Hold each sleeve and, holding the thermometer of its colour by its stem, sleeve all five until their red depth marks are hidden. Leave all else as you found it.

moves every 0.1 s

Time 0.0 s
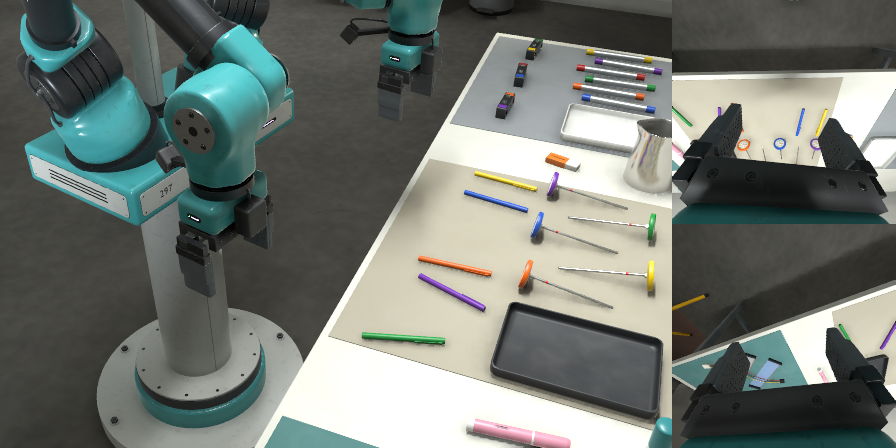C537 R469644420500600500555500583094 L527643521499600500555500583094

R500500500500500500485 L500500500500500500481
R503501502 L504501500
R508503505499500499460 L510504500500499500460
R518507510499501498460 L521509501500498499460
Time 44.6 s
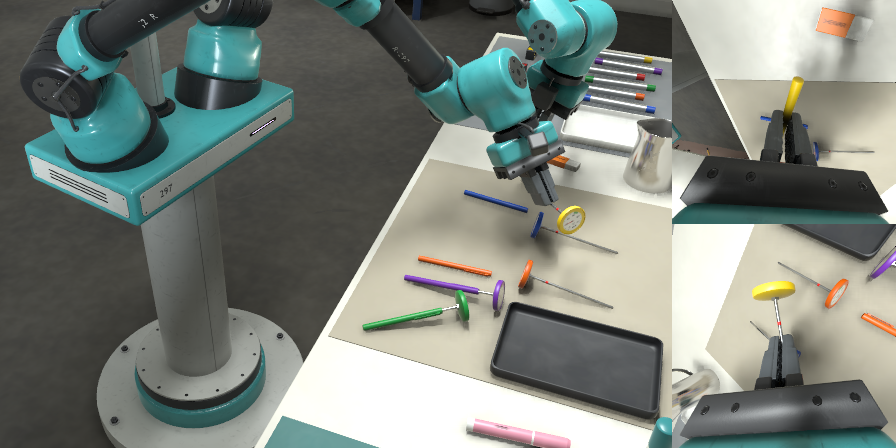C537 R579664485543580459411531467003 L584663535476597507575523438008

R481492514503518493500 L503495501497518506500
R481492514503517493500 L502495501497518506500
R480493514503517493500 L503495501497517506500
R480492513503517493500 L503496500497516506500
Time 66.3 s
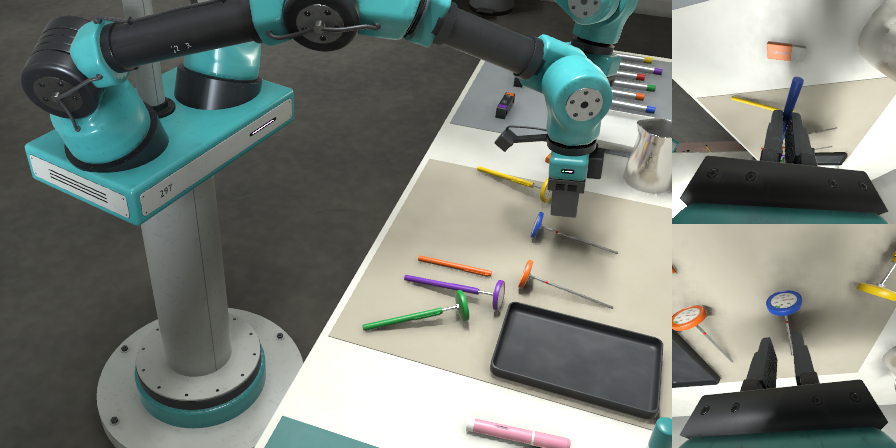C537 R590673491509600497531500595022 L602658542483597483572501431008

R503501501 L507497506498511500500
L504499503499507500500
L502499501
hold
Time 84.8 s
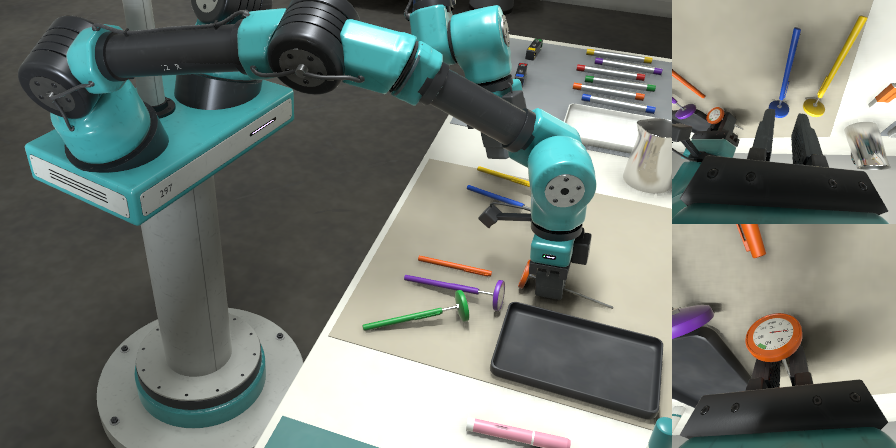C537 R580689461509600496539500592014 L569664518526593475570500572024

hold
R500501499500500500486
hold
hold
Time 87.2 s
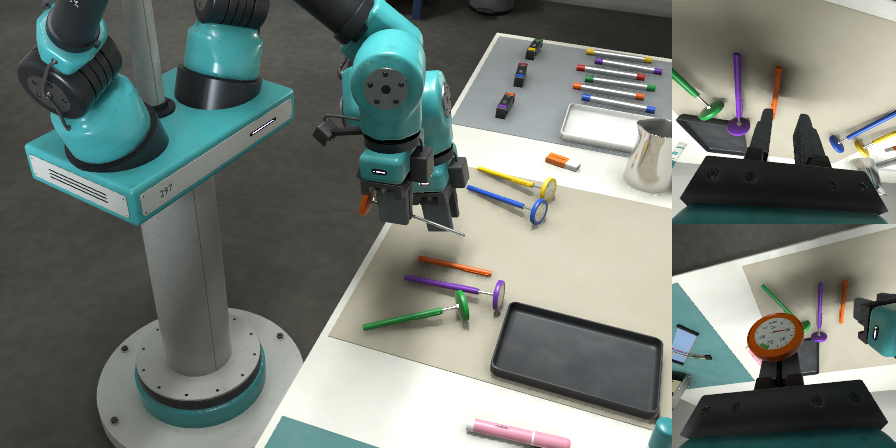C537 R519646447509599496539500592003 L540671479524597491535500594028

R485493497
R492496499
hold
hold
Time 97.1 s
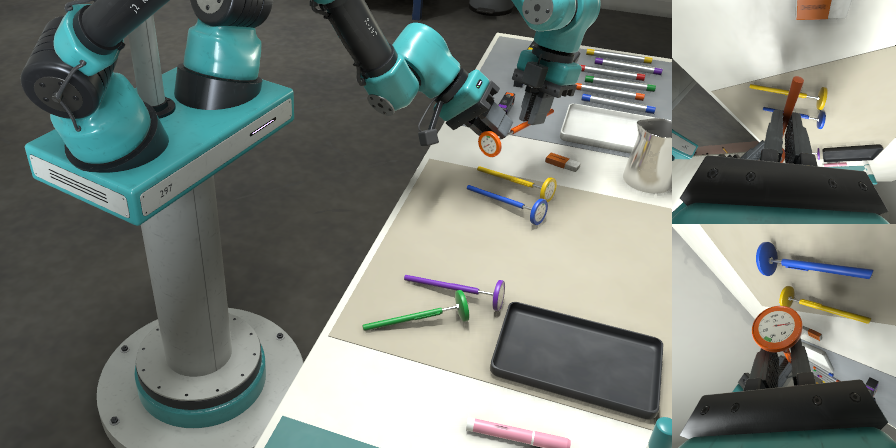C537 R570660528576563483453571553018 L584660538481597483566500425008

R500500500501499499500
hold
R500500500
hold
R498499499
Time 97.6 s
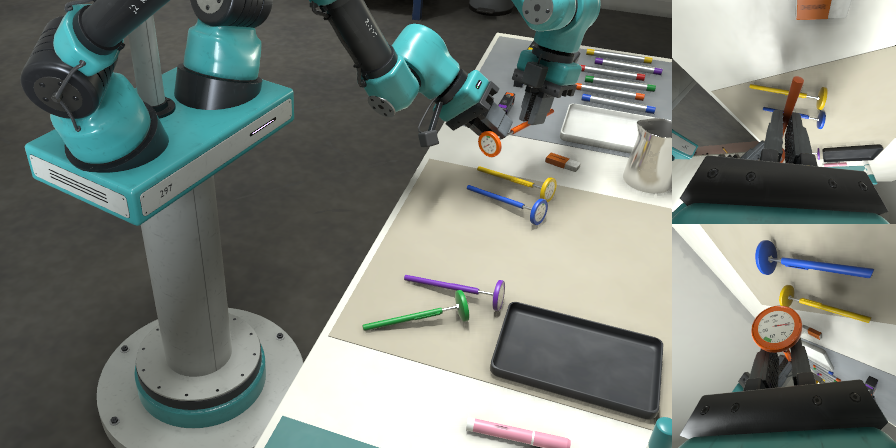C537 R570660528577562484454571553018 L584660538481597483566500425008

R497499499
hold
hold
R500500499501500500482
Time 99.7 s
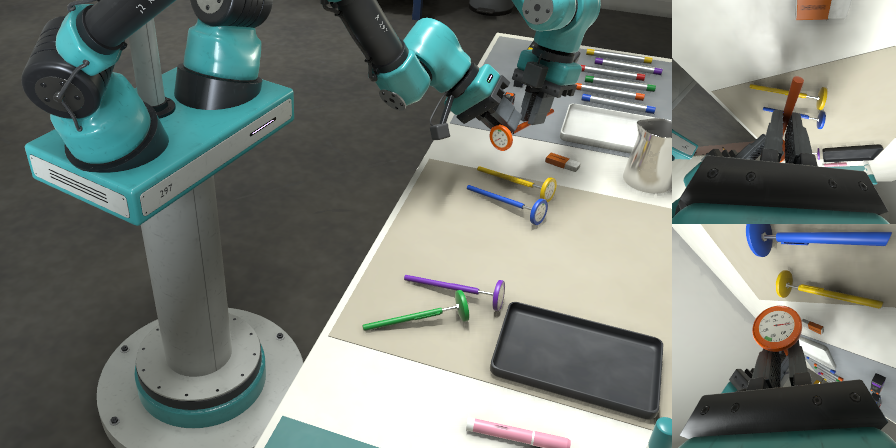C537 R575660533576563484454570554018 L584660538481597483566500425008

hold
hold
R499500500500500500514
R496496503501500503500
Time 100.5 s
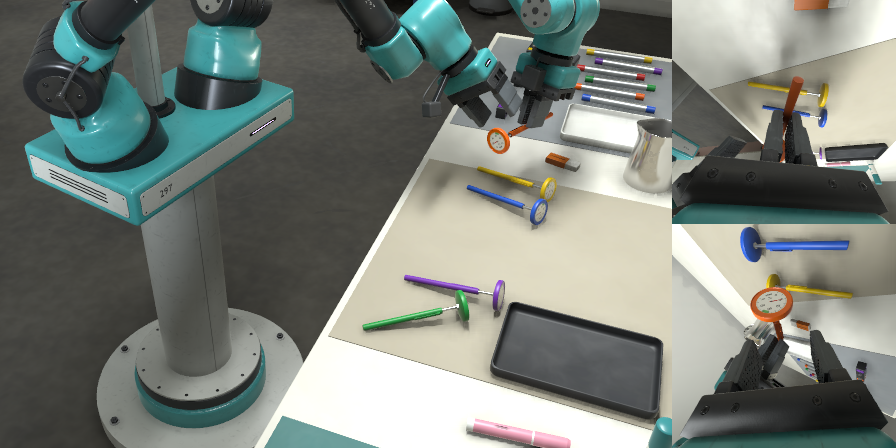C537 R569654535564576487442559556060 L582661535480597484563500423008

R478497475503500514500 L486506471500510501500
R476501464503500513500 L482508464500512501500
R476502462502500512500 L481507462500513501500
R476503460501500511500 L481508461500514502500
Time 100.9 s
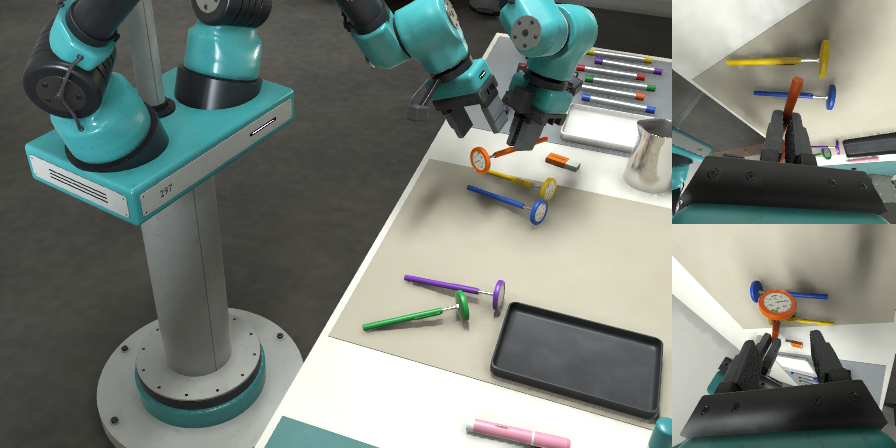C537 R559655520549587491432545558060 L575664520476596488548501412008

R475503456502500511500 L479509459500515502500
R474503455502501511500 L478509457500515502500
R473502455501501510500 L478508457499514502500
R473502455501500509500 L478509456499514502500
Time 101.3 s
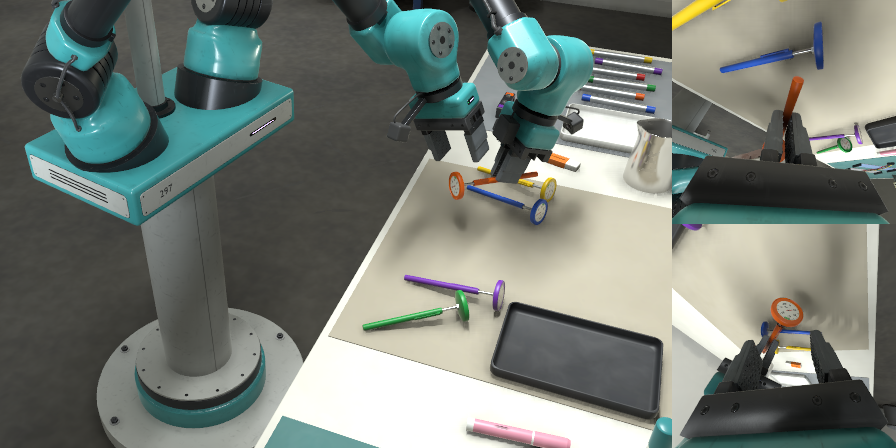C537 R548656501536593493426532559060 L565668501471595494527502404008

R474502454501500508500 L478509456499515503500
R475502455500500506500 L479510458499515503500
R475501455500501505500 L480511460499514503500
R477501459500501504500 L484515468499512503500
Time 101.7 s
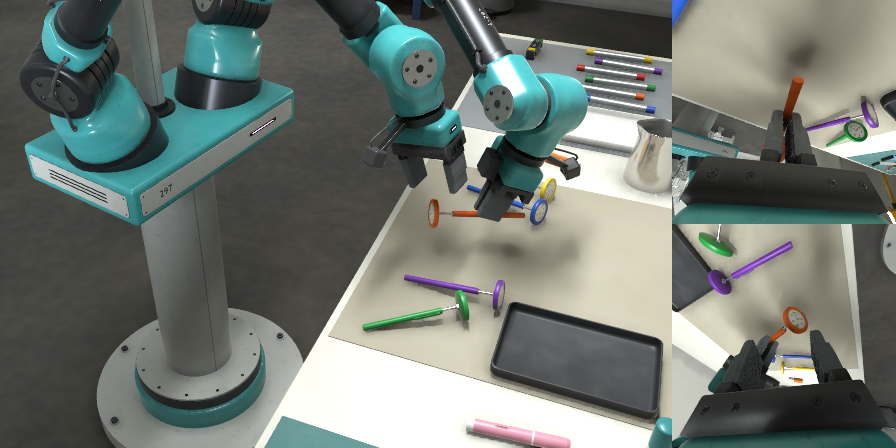C537 R537656482528596495424525560060 L556672483466594500505502400008

R482501467 L491521482499509502500
R487501475 L496525492499507502500
R491501484500500501500 L498525498499505501500
R495501491 L500521500499503501500
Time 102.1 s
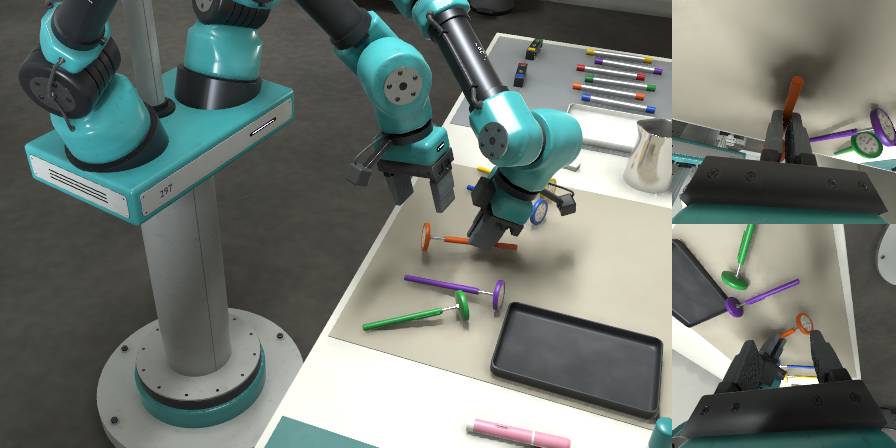C537 R532657473527596495424524560060 L554682480464593502495500400008

L500515500499502501500
L501509500500502500500
hold
R500500500 L500502501500500499516
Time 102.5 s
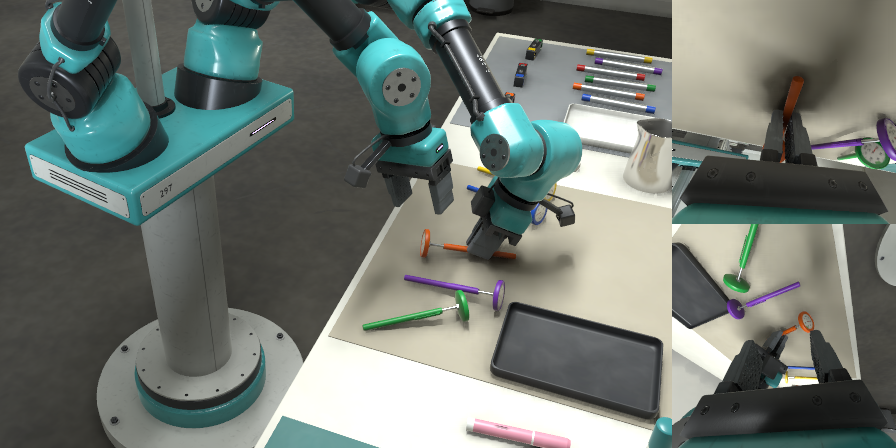C537 R531657472526596495424524560060 L554686480463593503493500400008

L500502501500500499500
hold
hold
hold
hold
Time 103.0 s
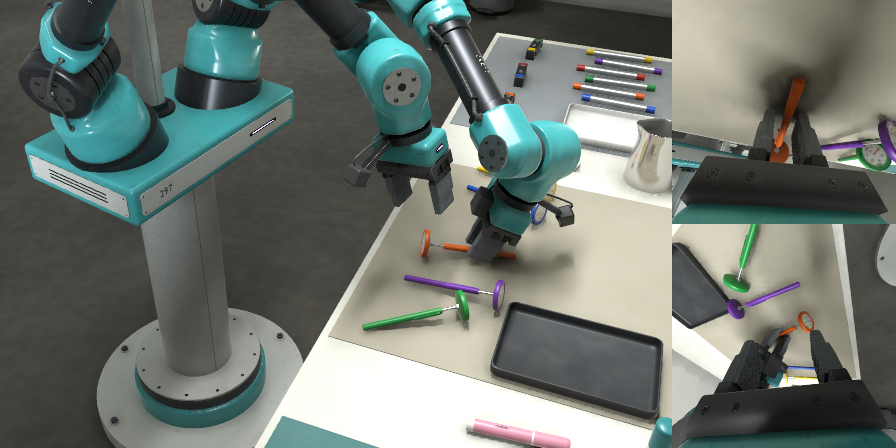C537 R531657472526596495424524560060 L554686480463593503493500400024

L500494500500500500503
L500487500500500500511
L500477500
L500468500500500500508
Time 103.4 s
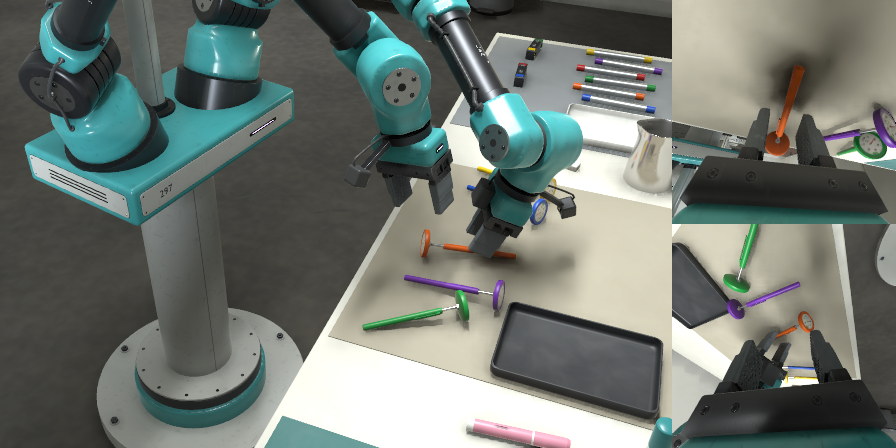C537 R531657472526596495424524560060 L554681480463593503493500400035

L500461500
L500460499500500500505
L500465500
L500474500
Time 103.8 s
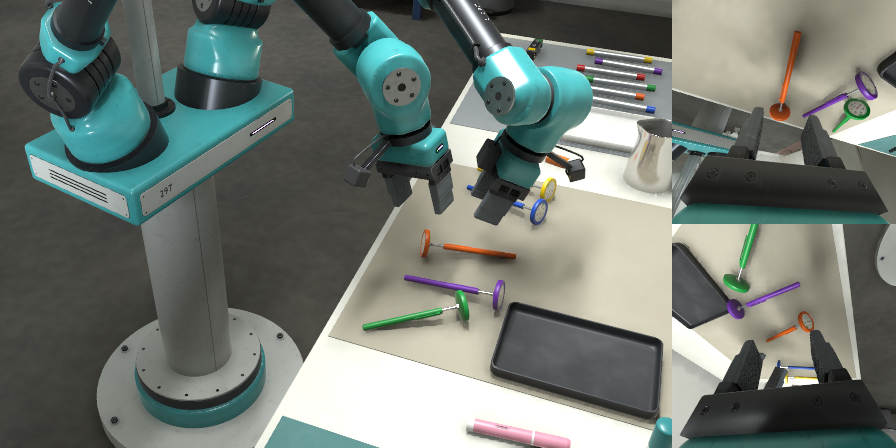C537 R531657472526596495424524560060 L554664480464593502493500400048

L500483500
L500490500
L500495500
L500498500500500500503
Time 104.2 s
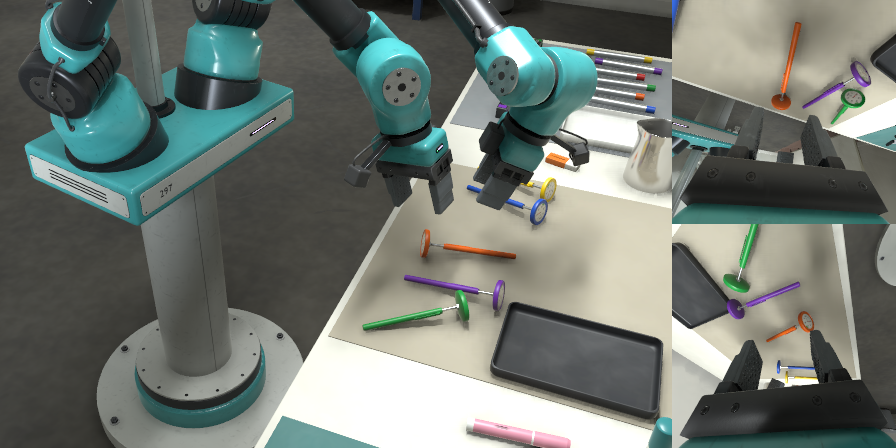C537 R531657472526596495424524560060 L554659480464593502493500400048

hold
hold
hold
hold
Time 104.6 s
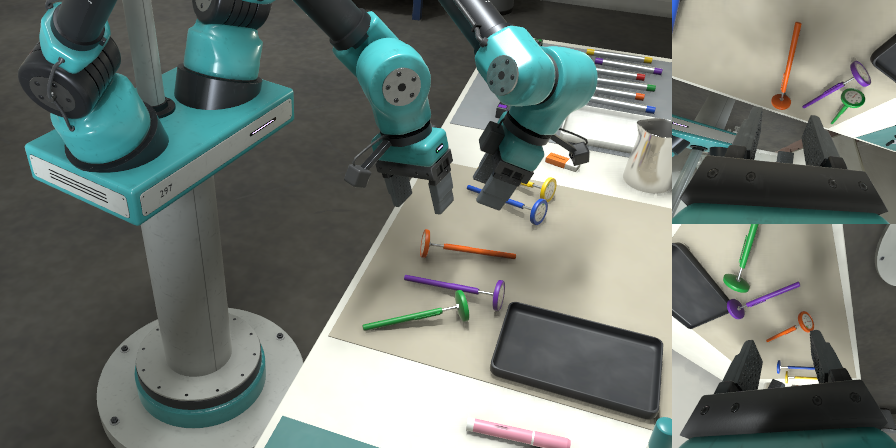C537 R531657472526596495424524560060 L554659480464593502493500400051

hold
hold
hold
hold
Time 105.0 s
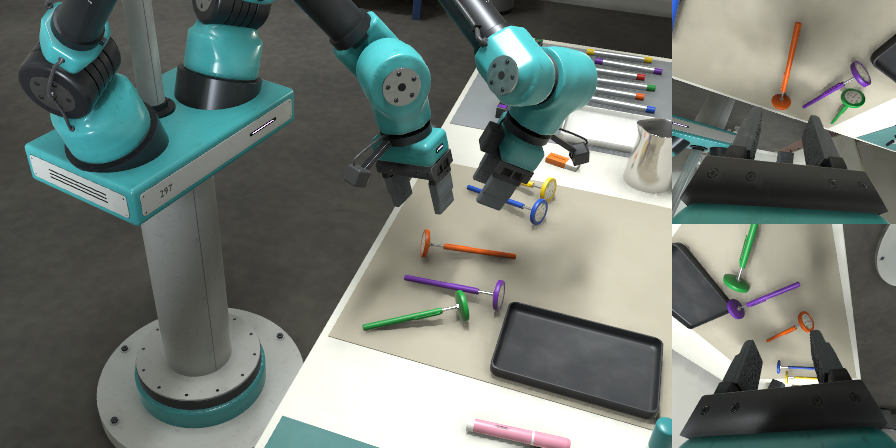C537 R531657472526596495424524560060 L554659480464593502493500400051

done
